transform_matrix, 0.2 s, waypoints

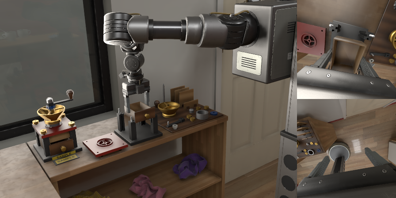R 455 -282 368, 0 0 -100, 0 -100 0, 110. L 417 449 136, 0 0 -100, 0 -100 0, 83. Base. Camera -781 1090 674, 81 -47 -35, -52 -85 -5
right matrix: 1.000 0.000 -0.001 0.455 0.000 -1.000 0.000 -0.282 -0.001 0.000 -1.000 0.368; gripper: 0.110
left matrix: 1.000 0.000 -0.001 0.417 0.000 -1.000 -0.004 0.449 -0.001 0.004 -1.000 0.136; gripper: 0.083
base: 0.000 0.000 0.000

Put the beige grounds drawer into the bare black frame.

right matrix: 1.000 0.000 -0.001 0.454 0.000 -1.000 0.000 -0.282 -0.001 0.000 -1.000 0.368
left matrix: 1.000 -0.001 -0.001 0.417 -0.001 -1.000 -0.004 0.450 -0.001 0.004 -1.000 0.125; gripper: 0.074
